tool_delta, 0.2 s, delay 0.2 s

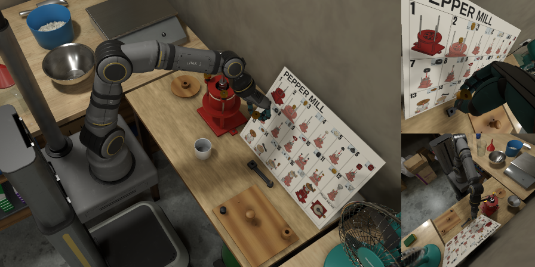R 173 986 781, -5 99 9, 90 8 -42, 17, tips 13 23 104, 18 52 106, 4 54 105. Base. Camera 1183, 0 81 58, 100 0 0

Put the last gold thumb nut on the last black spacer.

R590422481496499515485t502515496i499489496m500496498 B500500500
